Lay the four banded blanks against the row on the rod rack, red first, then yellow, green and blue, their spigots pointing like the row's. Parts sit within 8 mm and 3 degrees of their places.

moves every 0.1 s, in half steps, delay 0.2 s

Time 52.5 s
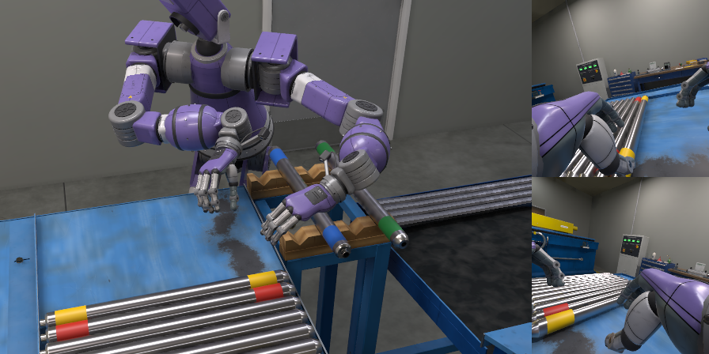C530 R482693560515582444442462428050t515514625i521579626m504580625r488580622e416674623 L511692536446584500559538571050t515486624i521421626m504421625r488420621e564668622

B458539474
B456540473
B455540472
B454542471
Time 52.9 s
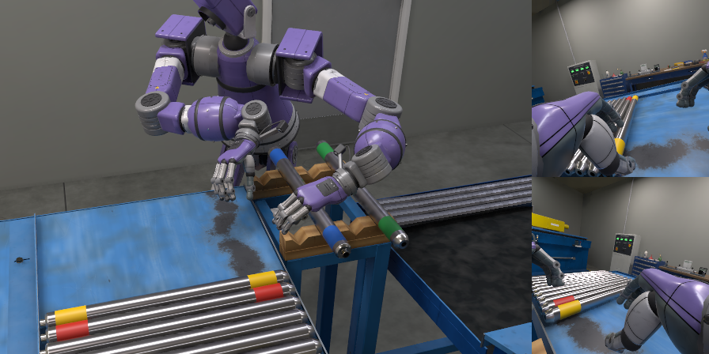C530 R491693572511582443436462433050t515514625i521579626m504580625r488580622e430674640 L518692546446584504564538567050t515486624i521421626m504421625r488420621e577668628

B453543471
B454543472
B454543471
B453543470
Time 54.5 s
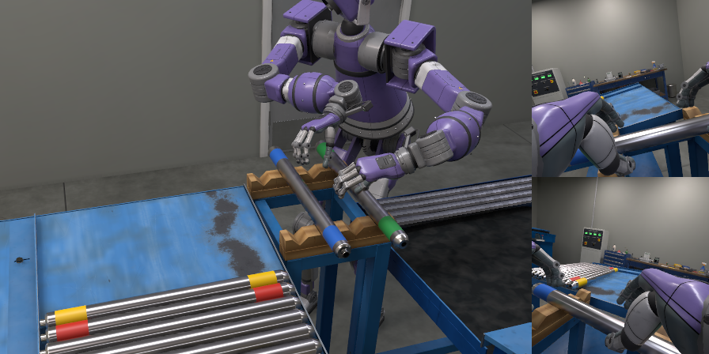C530 R538693616492582443418462457050t515514625i521579626m504580625r488580622e502674700 L556692582450584522582538542050t515486624i521421626m504421625r488420621e638668641

B466531479
B469529480
B471527481
B473524484
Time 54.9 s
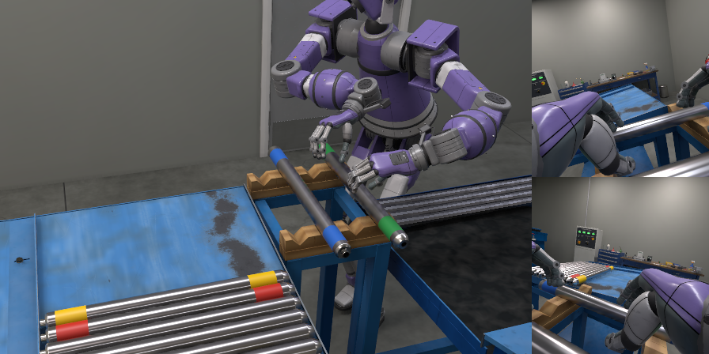C530 R549693622489582444415462462050t515514625i521579626m504580625r488580622e519674709 L564692588452584525585538537050t515486624i521421626m504421625r488420621e651668641

B475522485
B478520486
B480517488
B483515490
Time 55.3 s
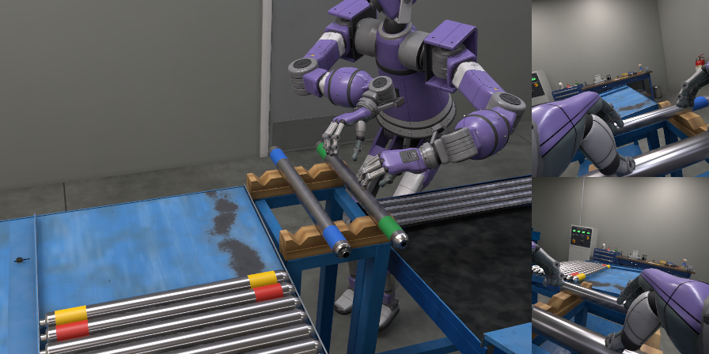C530 R557693627486582444414462467050t515514625i521579626m504580625r488580622e532674715 L571692591453584527587538533050t515486624i521421626m504421625r488420621e660668641

B485513491
B489510492
B491508494
B494505497
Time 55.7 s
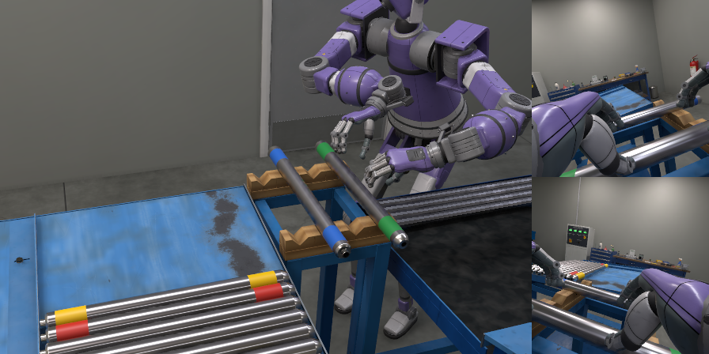C530 R563693629484582445413462469050t515514625i521579626m504580625r488580622e541674719 L575692594454584528587538530050t515486624i521421626m504421625r488420621e666668640

B497503499
hold
hold
hold
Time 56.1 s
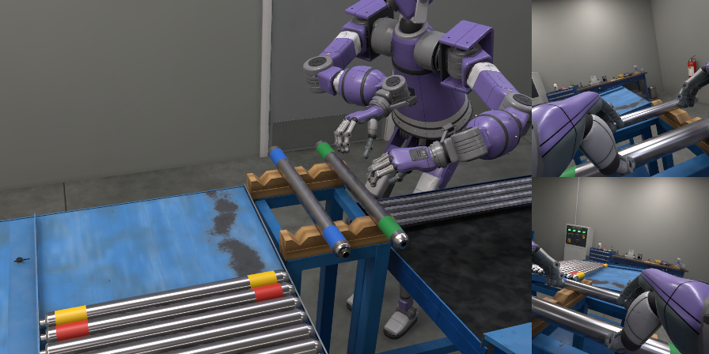C530 R564693630484582445412462470050t515514625i521579626m504580625r488580622e544674720 L577692594454584529588538530050t515486624i521421626m504421625r488420621e669668640

hold
R500502500 L500502500
R497510499 L497510499
R492520498e495496503 L492520498
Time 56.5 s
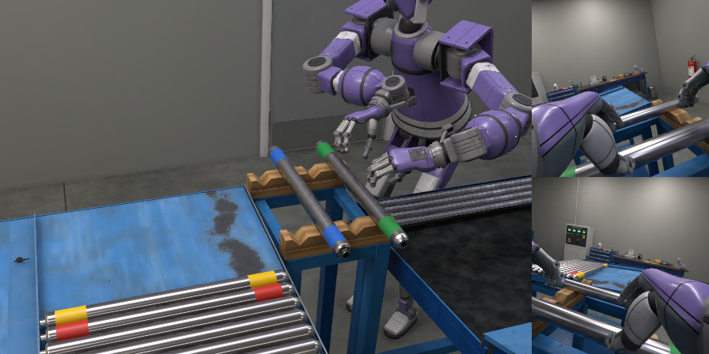C530 R564693630484582445412462470050t515514625i521579626m504580625r488580622e544674720 L576692594454584529588538530050t515486624i521421626m504421625r488420621e669668640

R485534498500502500500e490494504 L485536498
R482544497e492504505 L481546496
R481550496e494518509 L481552496502502499500
R481546496e496520509 L481546493
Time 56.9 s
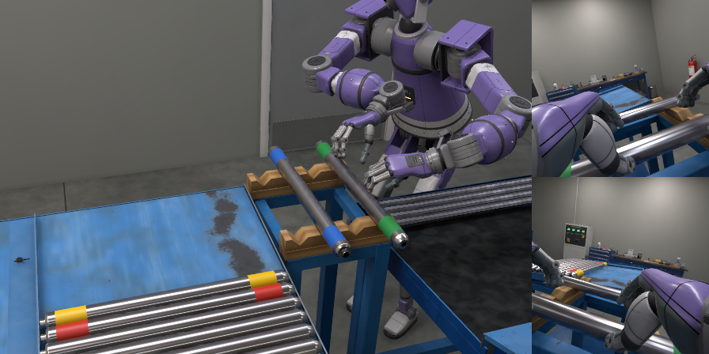C530 R562698630483582445412462470050t515514625i521579626m504580625r488580622e543673720 L574698594454584529588538529050t515486624i521421626m504421625r488420621e667669640

R483542496e498520508 L482544495
R486536497t500503500i500497500m500497500r500497500e499516506 L486536497t500497500i500503500m500503500r500503500
R491526496t500505500i500495500m500495500r500495500 L489526498t500495500i500505500m500505500r500505500
R493516497t500505500i500495500m500495500r500495500 L493516497i500505500r500505500
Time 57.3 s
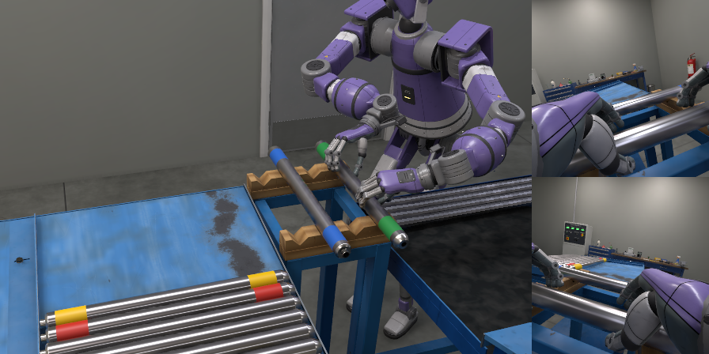C530 R558707629483582445412462471050t515514625i521579626m504580625r488580622e542677722 L570707593455584530588537529050t515486624i521421626m504421625r488420621e661674639

Rt500505500i500495500m500495500r500495500 L497508499t500496500i500506500m500505500r500505500
R500504500t500505500i500494500m500495500r500495500 L500504500t500496500i500506500m500505500r500505500
Rt500505500i500494500m500495500r500495500 Li500506500m500505500r500505500
Rt500505500i500497500m500495500r500495500 Lt500496500i500501499m500505500r500505500
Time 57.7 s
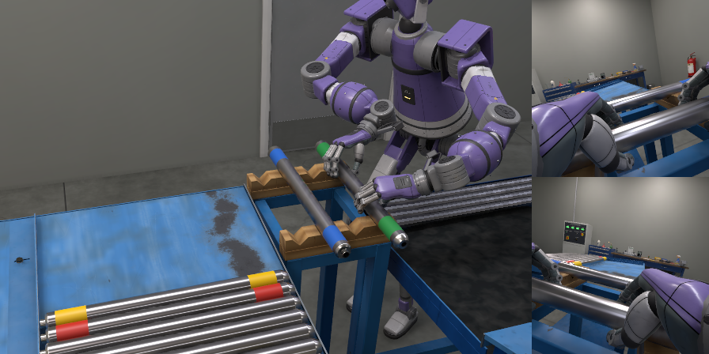C530 R557710628483582445412462471038t515520625i521573626m504573625r488574622e542679723 L569710592455584530588537529039t515481624i521427626m504427625r488426622e658675640

Rt500500499i500499499m500495500r500495500 Lt500496500m500505500r500505500
Rm500495500r500495500 Lt501500500i500503499m501500500r500506500
R500500500t500509498i500494499m500499499r500496500 Lt501487497i500512498m500503498r500504500
Rt502524494i500486497m500496498 Lt503473492i499519496m500507497
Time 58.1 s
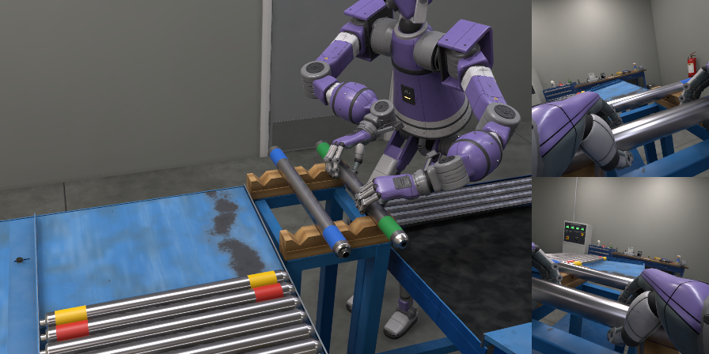C530 R557711628483582445412462471033t515522625i521572625m504568626r488567622e542679723 L569711592455584530588537529033t515478624i521428625m504432626r488433622e658675640

Rt504536487i499479494m500492496 L503500501t504464486i499524493m500511496r500505498
Rt504538485i499477493m501490496 Lr500506498
R500498500 L502498499t504466487i500525492m501511497
Ri500476493 Li500526492m501511496
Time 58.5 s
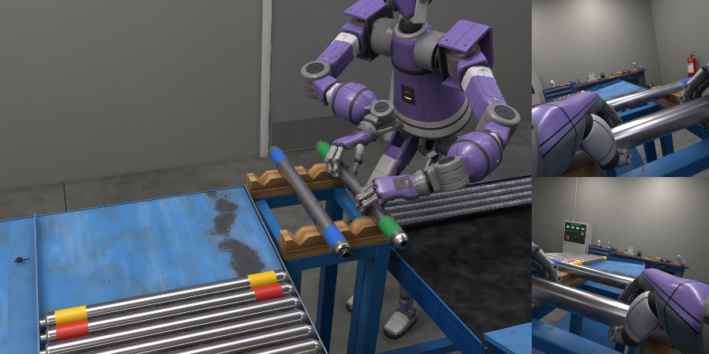C530 R557711628484582445412462470028t515526624i521570625m504567625r488564622e542679723 L569711592455584530588537529028t515474623i521429625m504433625r487436621e658676640

Lt503467487
hold
R501494502 L503492501
R501486502 L503484501
R501476502 L503474501
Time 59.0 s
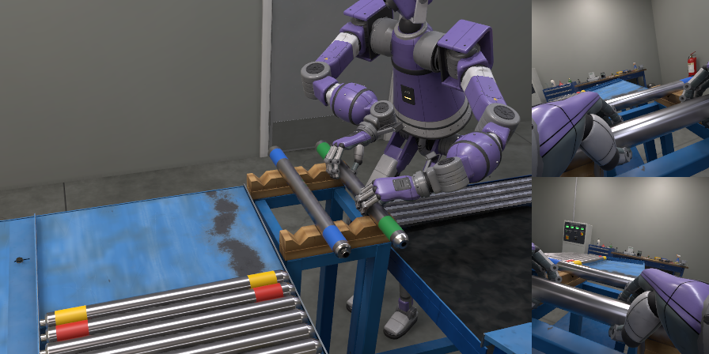C530 R557711628483582445412462471026t515526624i522570626m505566624r488564622e542679723 L569712592455584530588537529026t515473624i522431626m505434624r487439621e658676640

R501456502 L503454501
R501434502 L504432502
R499412506e486456497 L500408504498498504500t504465486i498522492m500508497r501503499
R496396517498494501500e478448502 L499392510498496504500
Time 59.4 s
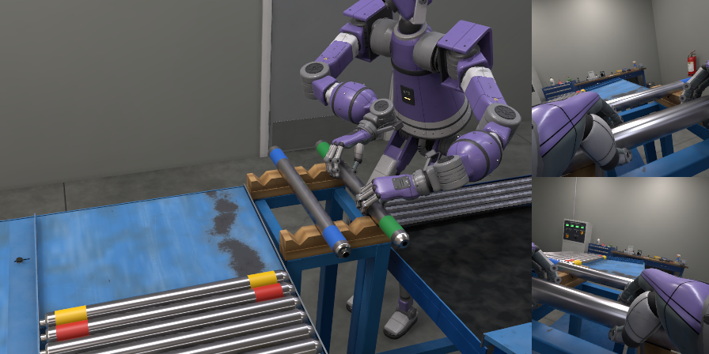C530 R557709628483582446412463471028t513524624i522568626m505565624r488564622e542679723 L569710592456585530589536530027t515475624i522432626m505436624r487439620e659675639

R479412523500488500500e456450523 L491408520498490501500
R452432525499482498500e439458541 L480430529500484500500
R424462534502472499500e417476571 L466462543501474497500
R408474537500466500500e410486593 L455472552499466498500
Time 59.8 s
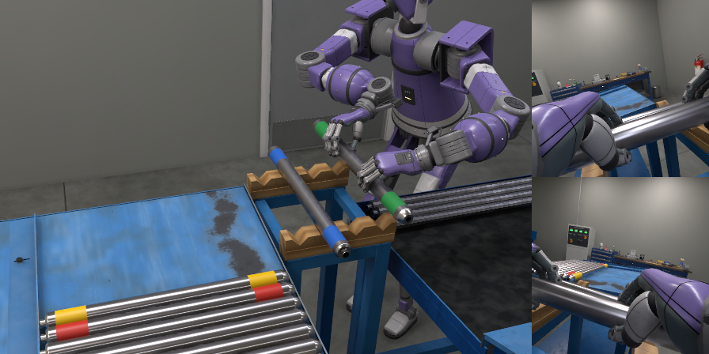C530 R554693629486582444414462466028t514524624i522568626m505565624r488564622e538670723 L567693594453584527586537534026t514476624i521433625m504436625r488439621e663669639

R408480537499466498500e422490594 L455480557498468501500
R418482535499468498500e437490587 L461480555498470501500
R425480531499468498500e449486580 L464480551498470501500
R425482531500468500500e459482573 L462480552499472503500
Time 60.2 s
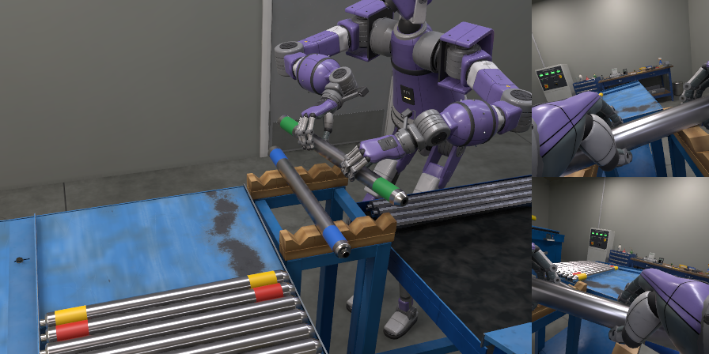C530 R536692634499582443423463448028t513524624i522568626m505565625r488564622e522668740 L557692603450585517577536553027t514476624i521433625m504436624r488439621e668664639

R419480530500466500500e466478569 L457480556499470503500
R413482531499464498500e470466561 L451480562500468500500
R412484532501462497500e477458553 L449484565500464500500
R415480530499464498500e484452538 L450480563498466501500
